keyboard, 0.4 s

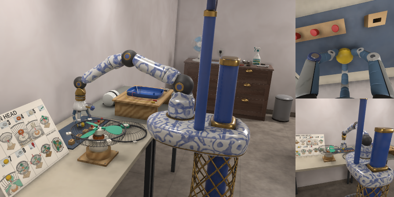R -375 656 1664, -1 100 0, -84 -1 -54, 36, tips 0 -26 146, 23 13 146, -23 14 146. Base. Camera 682, 1 28 96, 100 -4 0

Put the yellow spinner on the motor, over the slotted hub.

> d1 r39 x15 middle -1 0 0
